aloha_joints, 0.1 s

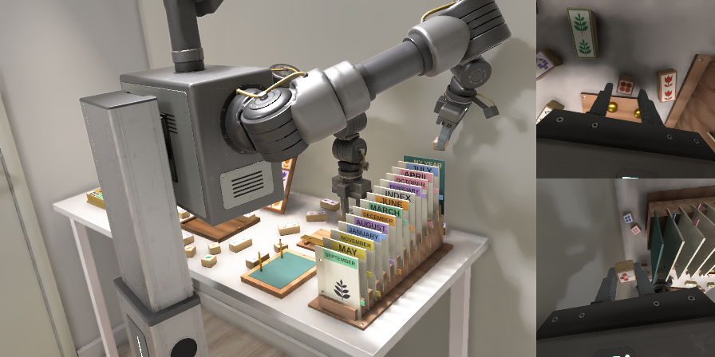R joints 113 28 -120 80 -50 31 43, 642 -186 1081, 9 39 -92, -94 -28 -22, 30. L joints 88 -2 -115 82 -65 2 -1, 500 13 853, 0 0 -100, 7 -100 0, 44. Torso joints 776. Base. Camera -401 -918 1452, 52 78 -33, 81 -58 -11
[1.538, -0.033, -2.007, 1.435, -1.133, 0.028, -0.025, 0.40, 1.970, 0.483, -2.100, 1.396, -0.865, 0.549, 0.747, 0.27, 0.776, 0.000, 0.000, 0.000]

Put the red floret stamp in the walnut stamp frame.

[1.506, -0.041, -2.024, 1.404, -1.114, 0.012, -0.043, 0.40, 1.969, 0.483, -2.100, 1.396, -0.865, 0.549, 0.747, 0.20, 0.776, 0.000, 0.000, 0.000]
